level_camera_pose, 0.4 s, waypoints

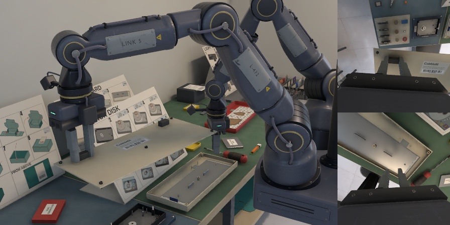R 151 647 1412, 0 100 0, -7 0 100, 23. L -193 394 850, 1 100 0, 68 -1 73, 27. Base. Camera 754, -1 34 94, 100 2 0
R538662603500600500493500600023 L452599462501600500568499573027 B500500500

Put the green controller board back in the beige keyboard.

R552661619500600500553500585023 L452598463502600500568499573001
